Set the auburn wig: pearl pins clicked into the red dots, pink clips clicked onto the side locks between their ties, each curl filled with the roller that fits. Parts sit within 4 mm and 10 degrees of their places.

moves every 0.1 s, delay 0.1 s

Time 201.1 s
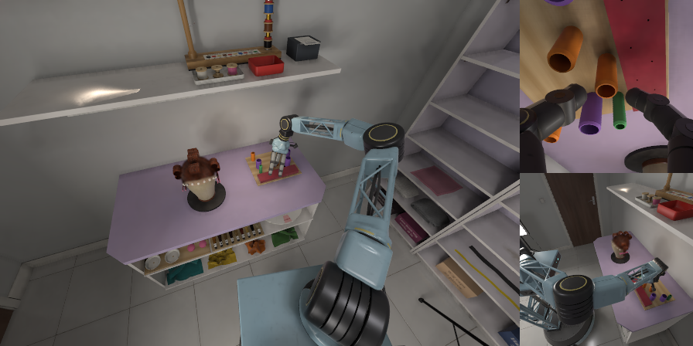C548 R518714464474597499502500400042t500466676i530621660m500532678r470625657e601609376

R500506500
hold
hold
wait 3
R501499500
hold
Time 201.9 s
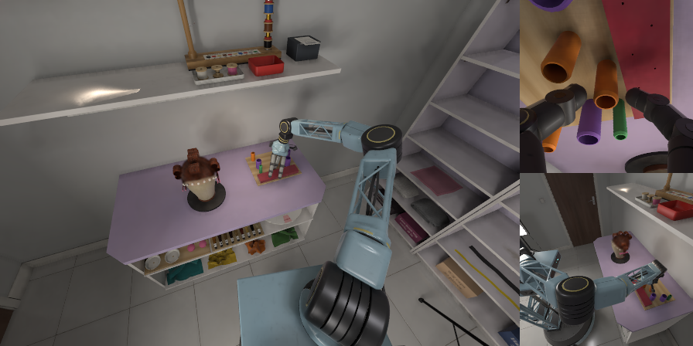C548 R518717464474597500502500400042t500466676i530621660m500532678r470625657e601610376

R500499500
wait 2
Rt500502500i500503497m500498500
Rt500505500m500495500
hold
Rt500505500i500504496m500495500
Rt500505500m500495500
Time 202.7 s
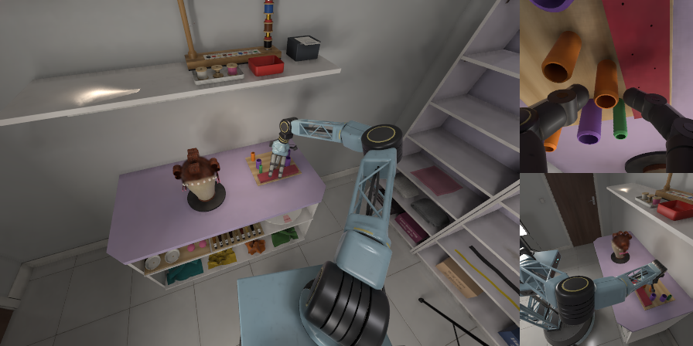C548 R519717464474597500502500400035t500470676i530620661m500528678r470625657e601610376

Rt500505500m500495500
Rt500505500m500495500
Rt500505500m500495500
Rt500502500m500496499
Rt500506498i500502498m500489496r500496504
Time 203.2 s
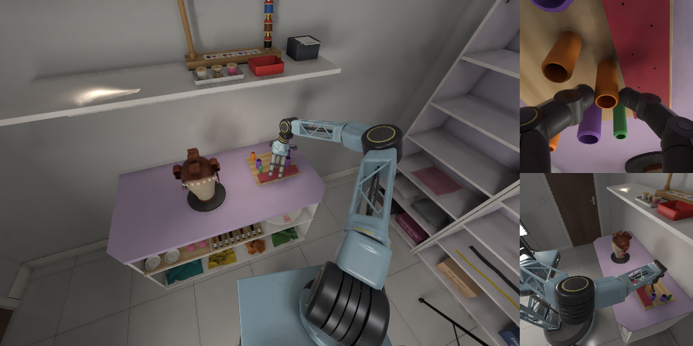C548 R519717464474597500502500400024t500475676i530620661m500523679r470625657e601610376

Rt500510496i500498502m500482493r500493506
Rt500512495i500494504m500481492r500493506
Rt500513495i500493505m500480492r500492506
Ri500493505r500492506
Rt500512496i500492505m500480493r500492506e495491501
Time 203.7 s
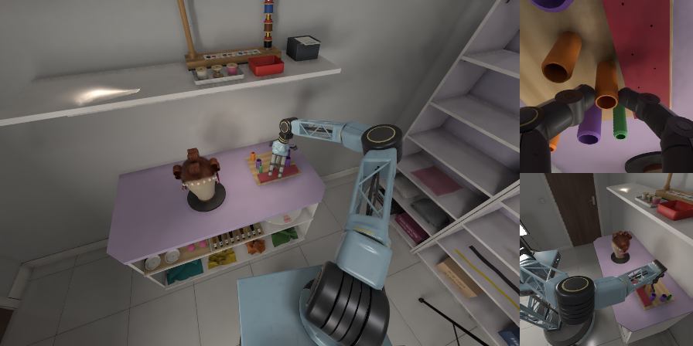C548 R519717464474597500502500400022t500477675i530613666m500521678r470616664e601610376

Ri500492505r500492505e491485502
Ri500492505r500492505e491483501
R500493500i500492504r500493504
R500485500i500494503r500492504
R500479499498501502500
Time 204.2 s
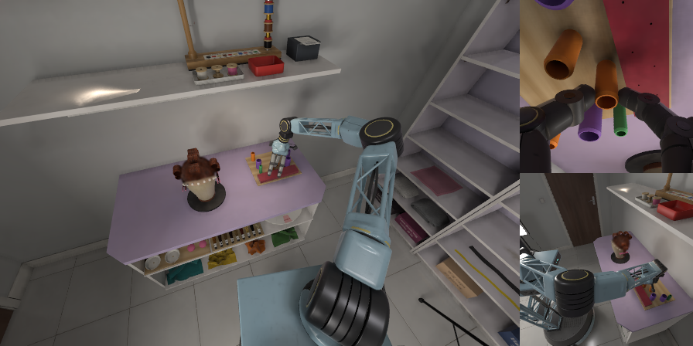C548 R518715464474597500501500400022t500477675i530601673m500521678r470605672e598604376

R499476500494502505500i500495502r500494503
R496472499490503509500r500494503
R492468497488505511500
R486462495485506513500
R480459493483507515500
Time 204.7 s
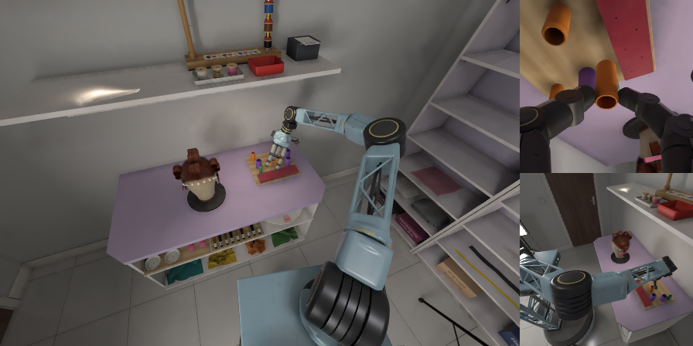C548 R515699462461591487496485401022t500477675i530596676m500521678r470596676e599604375

R476460493482507516500
R473462492482508516500
R465470493482508516500e494524507
R458480494482509516500e491530510
R453490494482510516500e490530510
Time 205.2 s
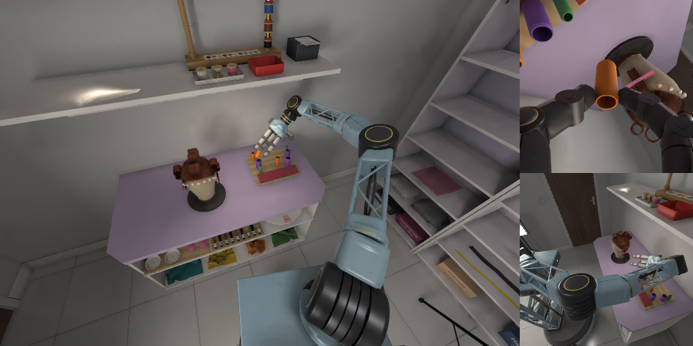C548 R499679458434569469491452413022t500477675i530596676m500521678r470595676e598611378

R451496493482510516500e491529507
R450500491483510516500
R449501490483511516500
R450500489484512516500
R451499488484513516500
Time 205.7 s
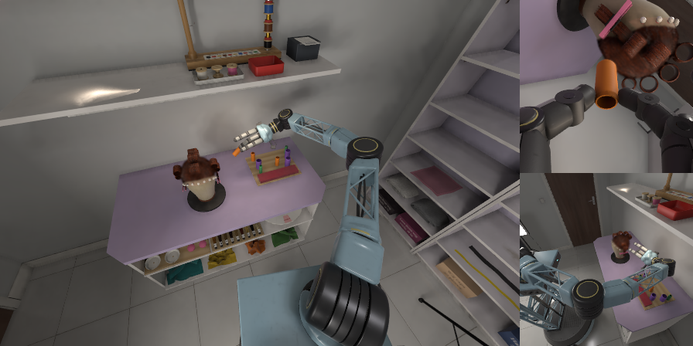C548 R472676454413536467494425435022t500477675i530596676m500521678r470595676e594627381

R450500488484513516500
R450500487485513516500
R454501487486512515500
R460501487488511514500
R466501489490510511500
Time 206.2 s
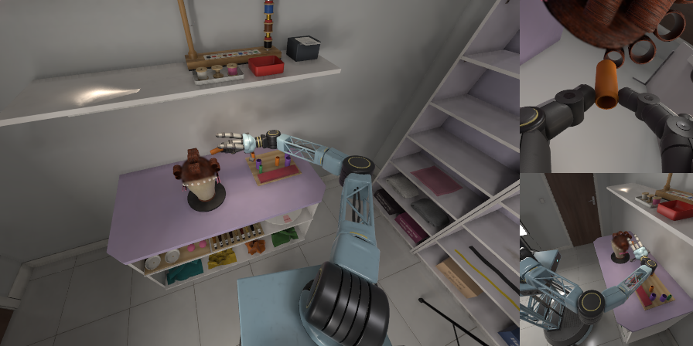C548 R447675448402503482505409458022t500477675i530596676m500521678r470595676e594648380

R473501490492508509500
R484501493495505506500
R493501497
hold
hold
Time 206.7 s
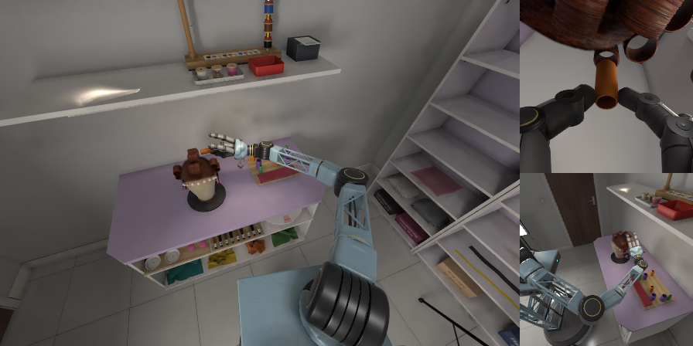C548 R437675445401491491511406467022t500477675i530596676m500521678r470595676e593663377

R500501500
hold
R500501500
hold
hold
hold
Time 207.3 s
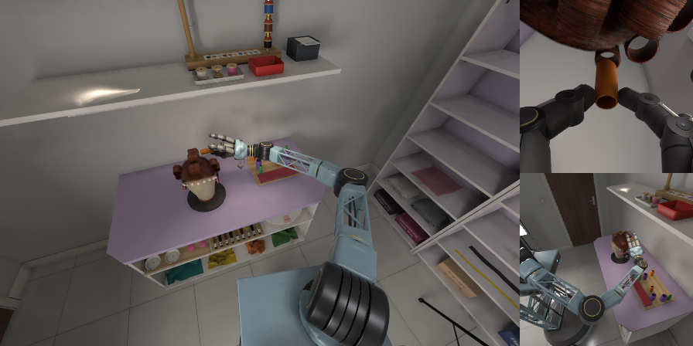C548 R437675445401491491511406466022t500477675i530596676m500521678r470595676e592663377

R499501499
R498501497500502502500
R497502495500503503500e504508496
R497501495e503502498
R496500498e499500500
R495499499e497501501
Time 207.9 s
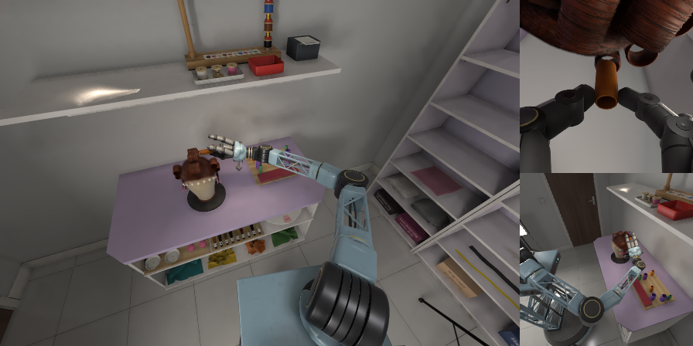C548 R435676443401488494513407466022t500477675i530596676m500521678r470595676e593665376

R494500498e497501501
R494500498e497501501
R494500498e497501501
R494500498e497501501
R495500498e498499501
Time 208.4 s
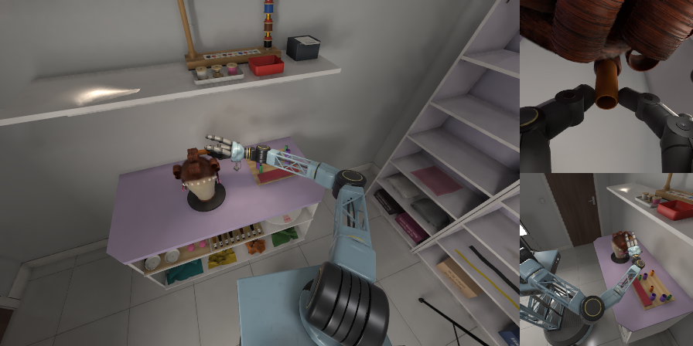C548 R432676443401488494513407466022t500477675i530596676m500521678r470595676e591666376

R495500498e498499501
R495500498e498501500
R494500498e497502500
R494500498e497501501
R494500498e497501501
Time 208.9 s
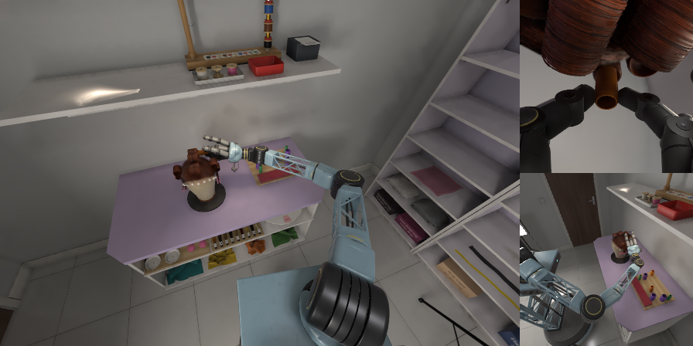C548 R429676442401488494513407466022t500477675i530596676m500521678r470595676e590666377

R495500498
R494500498
R494500498
R494500498
R495500498
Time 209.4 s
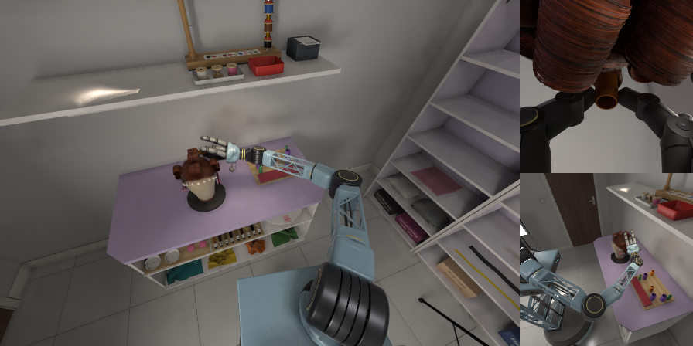C548 R426676441401488494513407466022t500477675i530596676m500521678r470595676e588667377

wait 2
Rt500511496i500499500
Rt500505498m500491497
Rt500499500i500501500m500500501
Ri500501500m500501500
hold
Rt500499500m500500499
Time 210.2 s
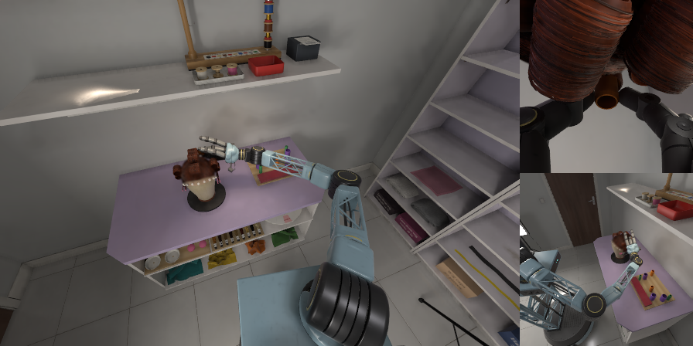C548 R426676440401488494513407466025t500475676i530596676m500523679r470595676e587667378

Rt500498500m500501499
Rt500496500m500503500
Rt500496500m500504500
Rt500498500i500507497m500503500r500507497
Rt500499500i500517491r500517491
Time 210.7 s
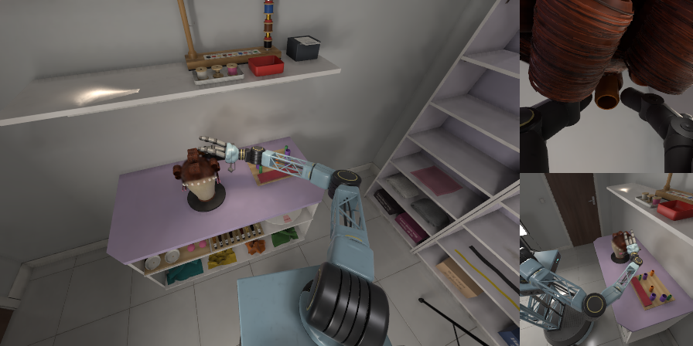C548 R426676440401488494513407466032t500472676i530596676m500526678r470595676e587667378

R503500501i500522487r500517490
R509500503i500519487r500515490
R513499504i500510492r500512491
R513497504i500507494r500512491
R511495502i500505495r500509493
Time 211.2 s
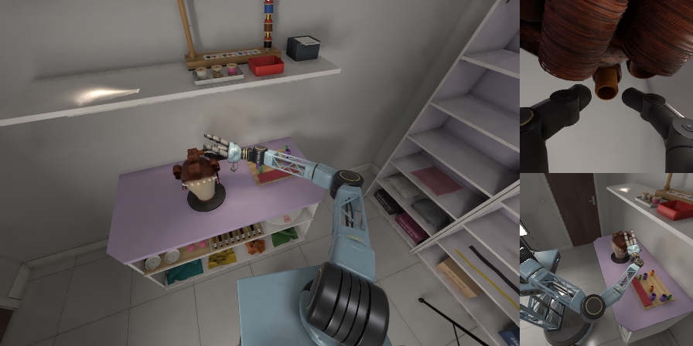C548 R429675441401488494513407466033t500471676i530619662m500527678r470617663e589667377

R508493501
R504492500r500502498
R499492498i500502499
R495494497r500501499
R491497497r500503497
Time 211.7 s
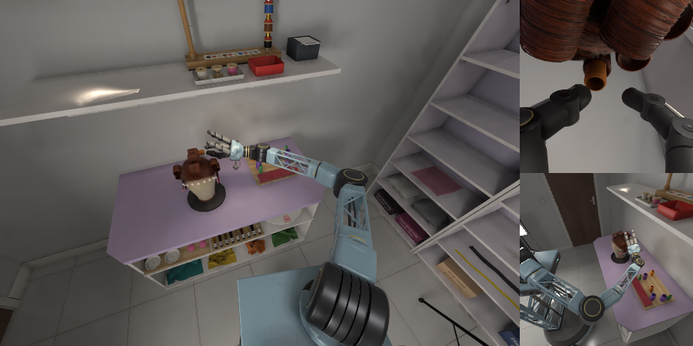C548 R432672441401488494513407466033t500471676i530625657m500527678r470622659e592664377

R490500497
R491501497
R493500498
R495499498
R497500498
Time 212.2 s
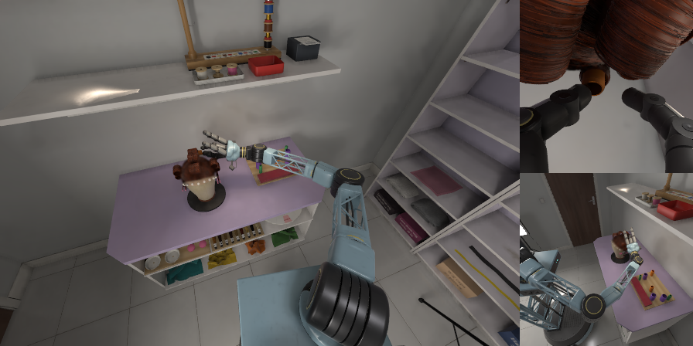C548 R427672440401488494513407466033t500471676i530625657m500527678r470622659e590665378

R499500499
R502500501
R507499503
R512499504
R513500504
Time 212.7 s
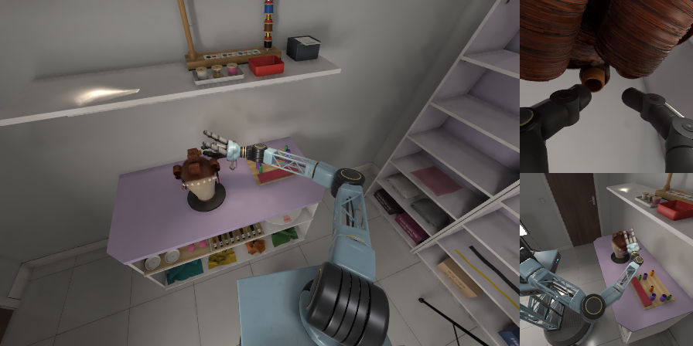C548 R429671440401488494513407466033t500471676i530625657m500527678r470622659e590665377

R509500503
hold
hold
hold
hold
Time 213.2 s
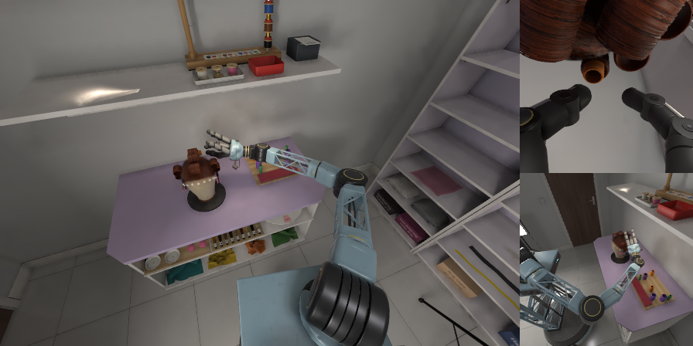C548 R432671441401488494513407466033t500471676i530625657m500527678r470622659e592664377

hold
hold
R510499504502498497500t500497500m500502500
R520498509506495493500t500493500m500506500
R526494516511493489500t500491500m500508500
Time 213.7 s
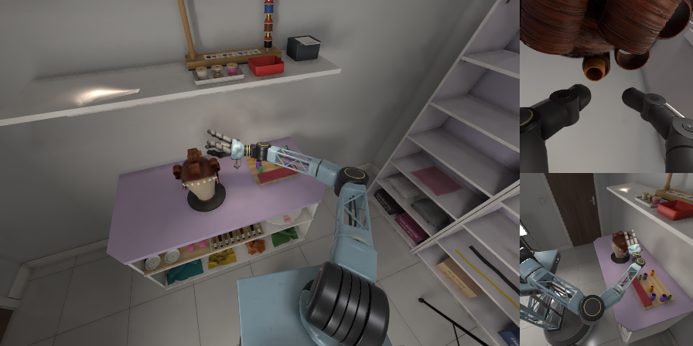C548 R435671443401491492511407464035t500470676i530625657m500528678r470622659e593662377

R525493522514491486500
R524496526516491483500
R525500528518492482500
R528506528519495482500
R530512526518498482500
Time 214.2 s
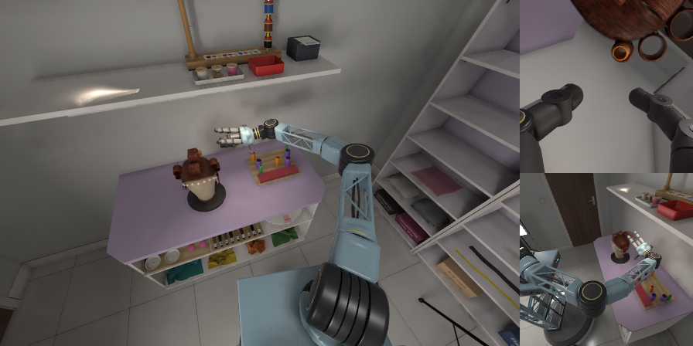C548 R449671455405523480494421439050t500462676i530625657m500535678r470622659e590636383

R533517524517503481500
R534519521516507480500
R535520517513511480500
R533520514510514480500
R532519510507516481500e503445487
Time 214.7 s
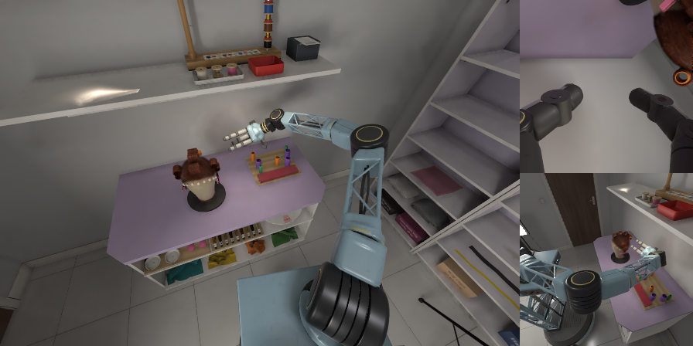C548 R467682467418558501462448423050t500462676i530625657m500536678r470622659e593613380

R531518506504518481500e496447488
R529517502501519482500e486445489
R526515500499520482500e473443491
R524515498497520482500e460445493
R523515497496519482500e447447494
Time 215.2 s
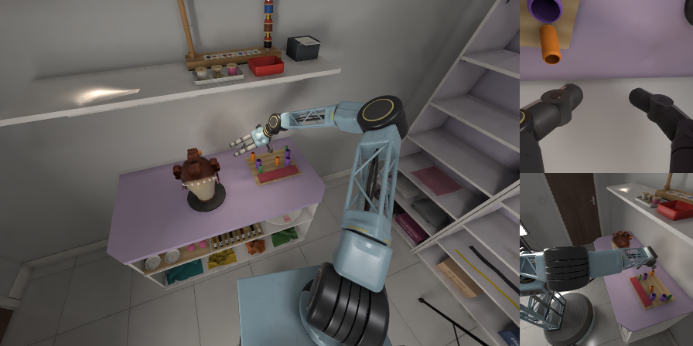C548 R484693470447581527425470441050t500462676i530625657m500536678r470622659e589585375

R521516496494519482500e441457496
R517516496493518482500e443471499
R513517497493516484500e446484503
R509517498494514486500e450492504
R504516498495511488500e458499505
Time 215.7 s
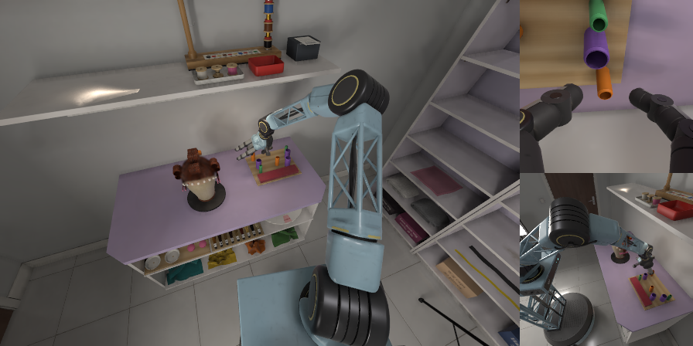C548 R495702469482594529405491471050t500462676i530625657m500536678r470622659e563566373

R501514498496508491500
R500509498497504495500
R499504499
hold
hold
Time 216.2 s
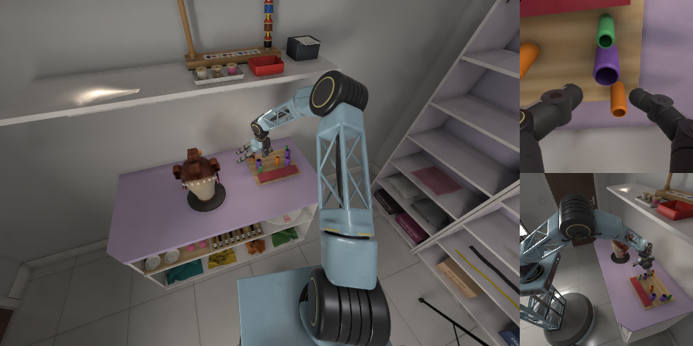C548 R496706468495597525402500481050t500462676i530625657m500536678r470622659e550567375

R500510500
R500518499
R500521499
R500518500
R500514500
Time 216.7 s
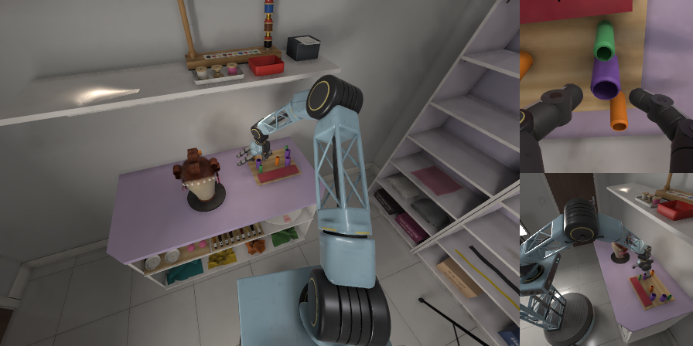C548 R497713468495597525402500481050t500462676i530625657m500536678r470622659e549570377

R499511499
R500506499
hold
hold
hold
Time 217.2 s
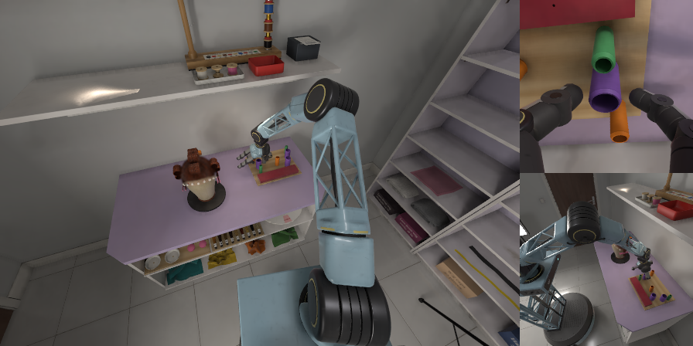C548 R496717468495597525402500481050t500462676i530625657m500536678r470622659e548573379

hold
hold
hold
R500499500
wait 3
Rt500503500m500496500r500502498
Rt500505500m500495500
Rm500495500
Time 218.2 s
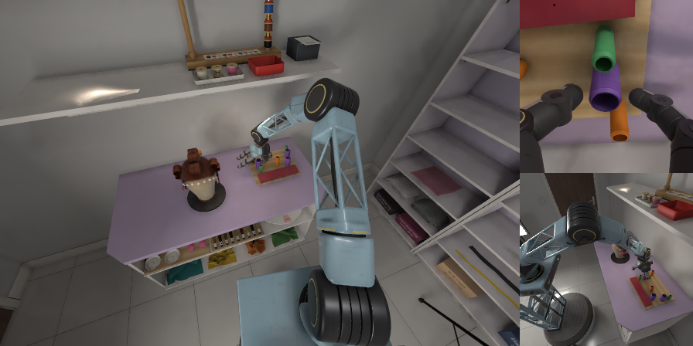C548 R496717468495597525402500481048t500463676i530625657m500534678r470622660e548573379

Rt500505500m500495500r500503497
Rt500505500m500495500
Rt500505500m500495500
Rt500505500m500495500
Rt500505500m500495500
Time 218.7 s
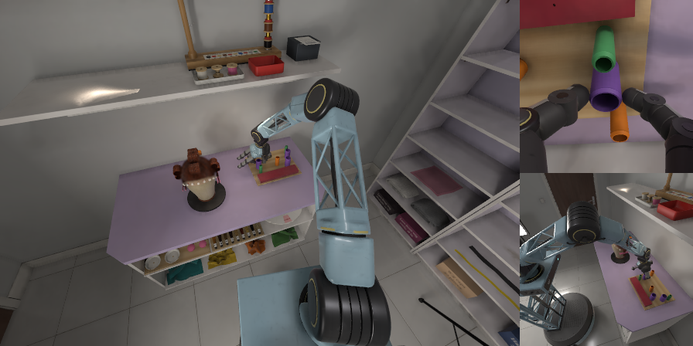C548 R496717468495597525402500481033t500470676i530625657m500527678r470621660e548573379

Rt500502500m500496499
Rt500506498i500496503m500489496r500501499
Rt500511496i500493506m500482493r500497503
Rt500512496i500493506m500481493r500493505
R500495500t500513496i500492506m500481494r500492506
R500488500i500492506r500492506
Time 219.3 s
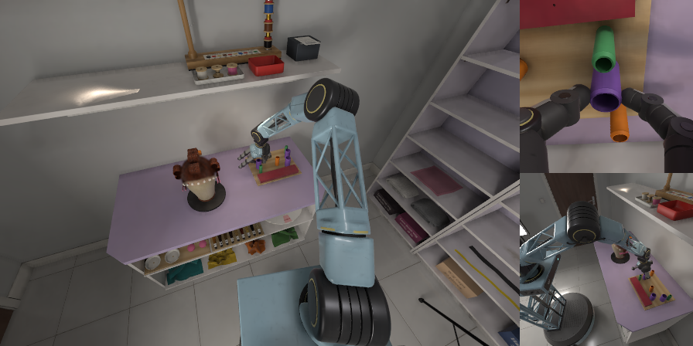C548 R496717468495597525402500481030t500472676i530618662m500525677r470615665e548573379

R500481499i500492506r500492505
R499477499i500492505r500493505
R498476498497500503500i500492505r500496502
R498477497492498508500i500492505r500496502
R499477496487497513500i500492505r500499501
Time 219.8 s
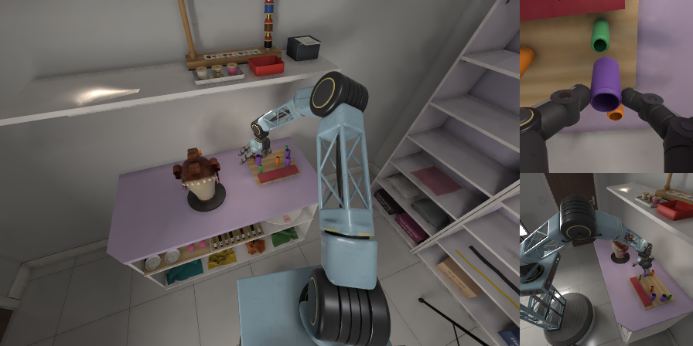C548 R496706467492597522402496480030t500472676i530606671m500525678r470606671e551568376

R498475494484496516500r500496502
R495472492483495517500
R495472491482495517500i500499500r500502499
R495472490481496517500
R495472488480497517500
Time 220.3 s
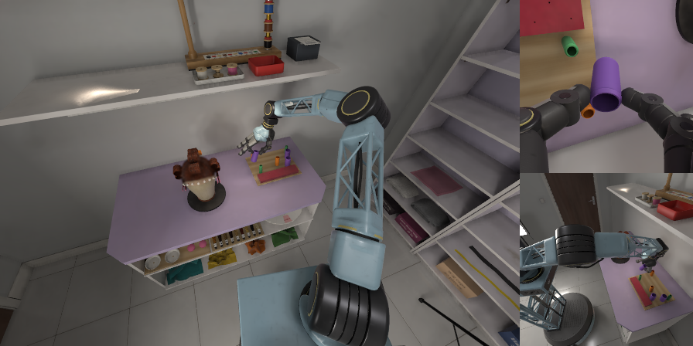C548 R493692462464593492409463479030t500472676i530599675m500525678r470600675e573580378

R498473484479497516500i500498501e518536508
R503475481479497515500
R509484476478498515500
R515496470478499514500
R507503466477501513500
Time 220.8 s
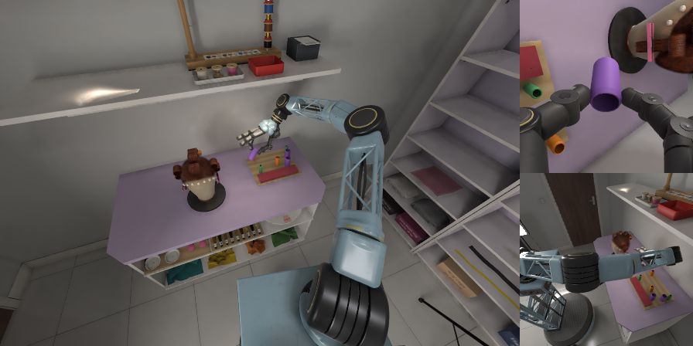C548 R494679451442570459424435495030t500472676i530598675m500525678r470606672e584596380

R489499464477503512500
R471493463477505510500
R462489463478508508500
R458486464480513507500
R457483464482517506500
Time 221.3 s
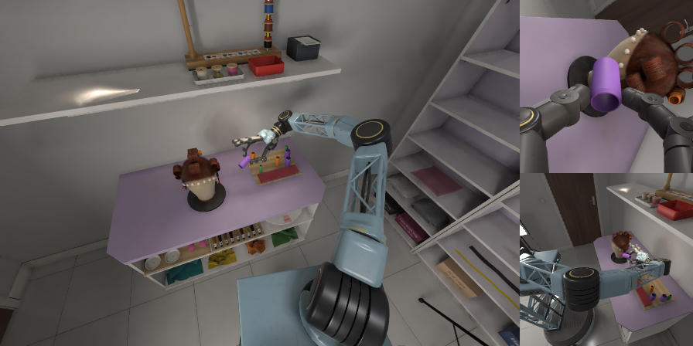C548 R482675431426538445439427531030t500472676i530597676m500525678r470606672e592608380

R457483466486519504500
R458485469489521503500
R460486472492521503500
R464489475495520503500
R469492480497518503500
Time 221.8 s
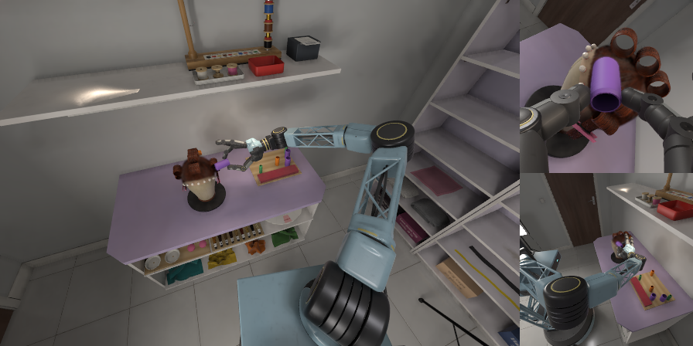C548 R458667415408523468461434564030t500472676i530597676m500525678r470606672e605604373

R474496485498515502500
R482498491499511502500
R492499496
hold
R500500500
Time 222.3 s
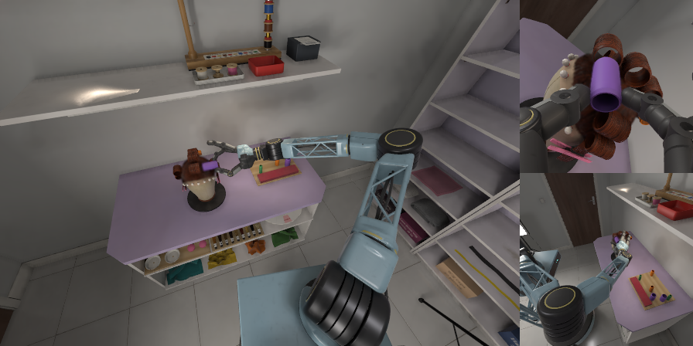C548 R448665410403520486476435572030t500472676i530597676m500525678r470606672e611609370

hold
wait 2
R498499499500501500500
R496499498
R495499497500502500500
R495499497
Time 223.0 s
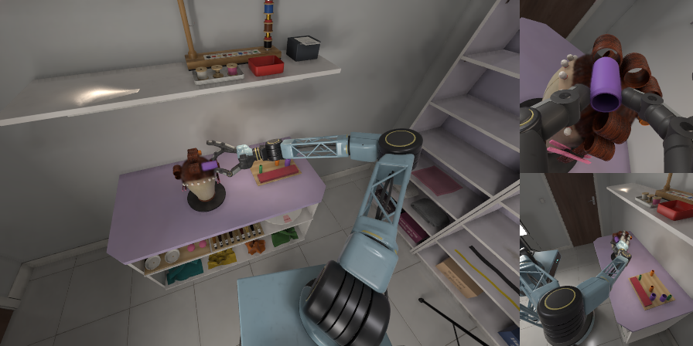C548 R448665409403519487477435572030t500472676i530597676m500525678r470606672e611610370

R495499497
R494500499
R494500499
R495500498
R495500498
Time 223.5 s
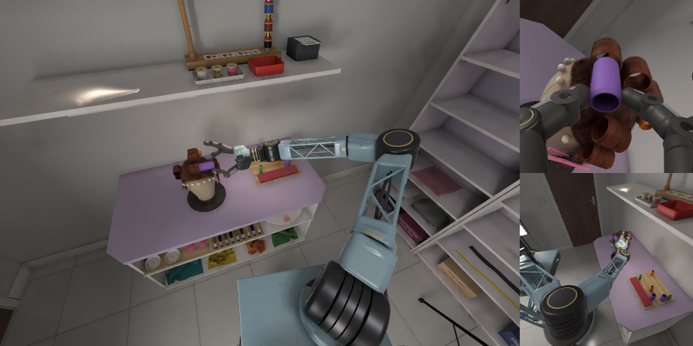C548 R444664408403520488478435572030t500472676i530597676m500525678r470606672e610610371

R495500498
R495500498
R495500498
R494500499
R494500499
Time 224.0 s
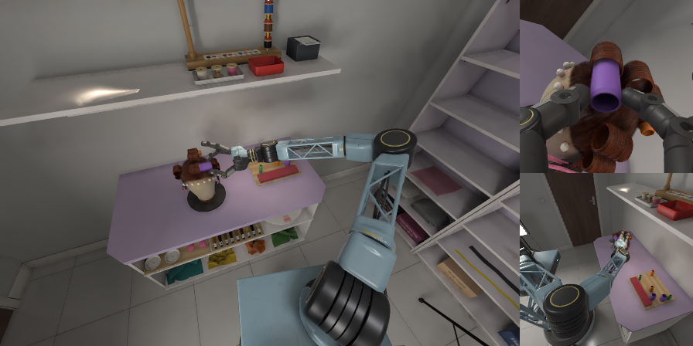C548 R442664407403519488478435572030t500472676i530597676m500525678r470606672e609611372

R494500498
R494500498
R494500498
R495500498
R495500498
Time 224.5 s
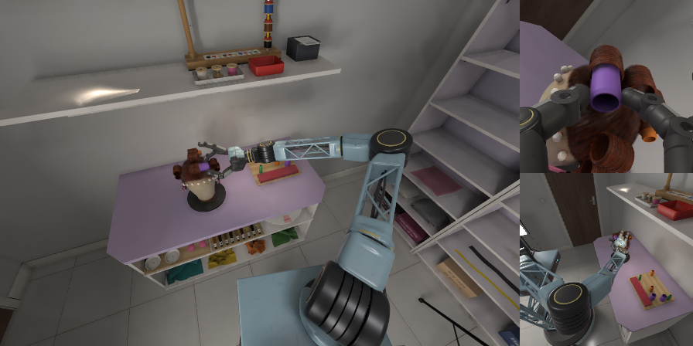C548 R438665406403519488478435572030t500472676i530597676m500525678r470606672e607612373

R495499498
R494500498
R494500498
R495500499
hold
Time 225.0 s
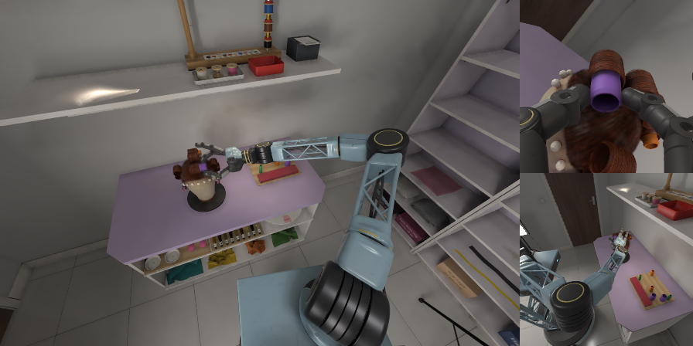C548 R436665405403519488478435572030t500472676i530597676m500525678r470606672e605613374

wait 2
Rt500508498i500499500m500489497r500501499
Rt500501500i500499500m500498500r500501500
Rt500499500i500501500m500501500
Ri500501500
Rt500499500
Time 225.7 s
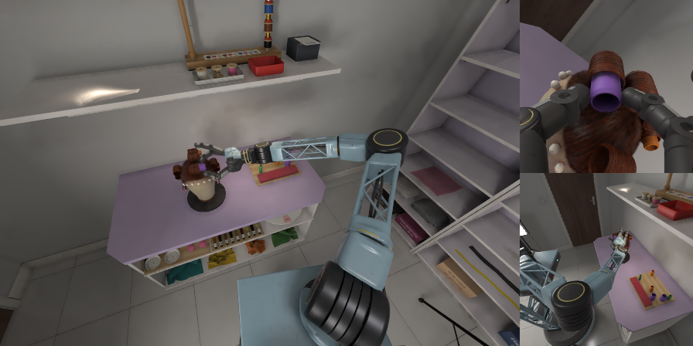C548 R435664405403519488478435572032t500471676i530597676m500526678r470605672e604613375

Rt500499500m500501500
Rt500496500m500503500
Rm500504500
Ri500501499r500501500
Rt500499500i500514492r500509494
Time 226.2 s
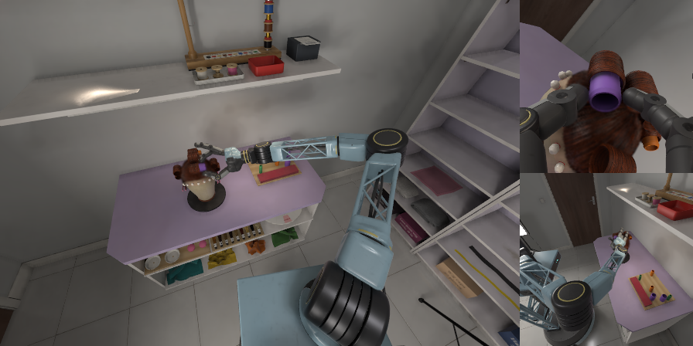C548 R435665405403520488478435572038t500468676i530598676m500529678r470607671e604613375

R502500500i500516490r500513490
R508500502i500516490r500510493
R513499504i500513490
R514498506i500512490r500505496
R512497507i500509492r500507494
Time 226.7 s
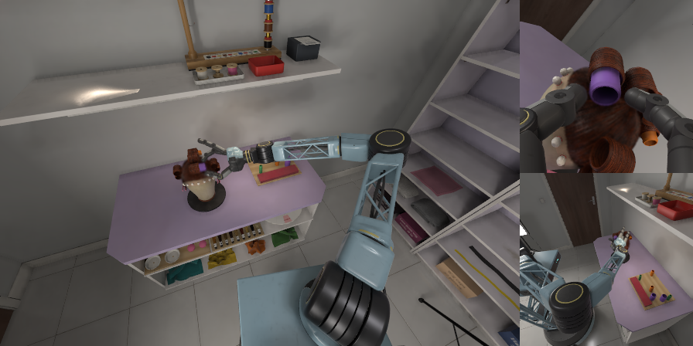C548 R438664406403519488478435572041t500466676i530615665m500531678r470617664e606612373

R508496508i500506495r500506494
R503495507
R498496505r500503497
R495497503r500505496
R492498500r500505496
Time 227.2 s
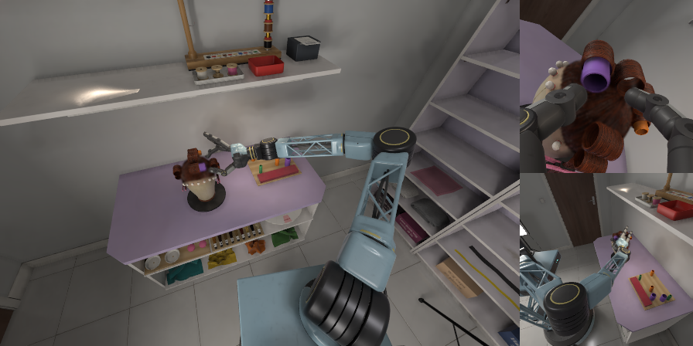C548 R441662410403520488478435572041t500466676i530625657m500531678r470620661e607610372

R490499498
R491500497
R493500498
R495499498
R496500498
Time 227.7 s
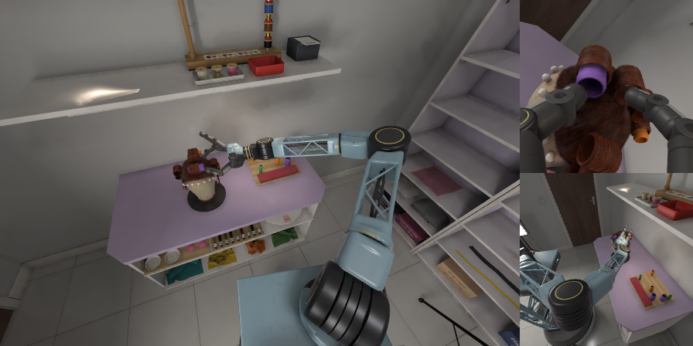C548 R437662409403520488478435572041t500466676i530625657m500531678r470624658e605610374

R498500499
R502500500
R508500502
R511500503
hold
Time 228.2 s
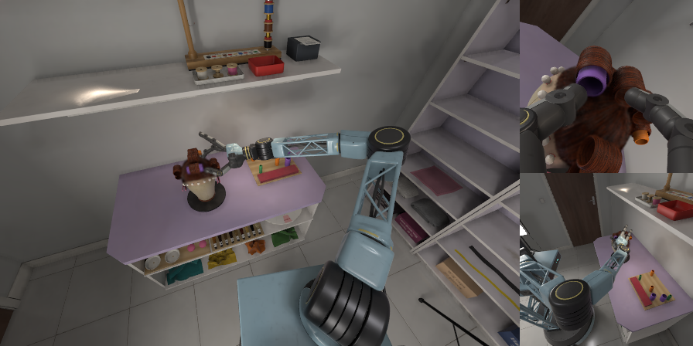C548 R437662409403520488478435572041t500466676i530625657m500531678r470623658e605610374

R502500501
hold
hold
R513500505500498495500t500498500m500503500
R525502510500496490500t500496500m500505500
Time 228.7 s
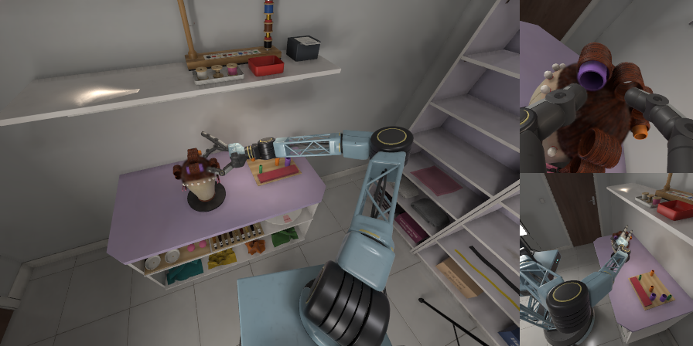C548 R439662410403519488478435572041t500466676i530625657m500531678r470623658e606610373

R534506513500493485500e491449491
R537513514501491481500e483451493
R540519517502490478500e473447494
R541523517503490476500e464448496
R543526516504490475500e462454497
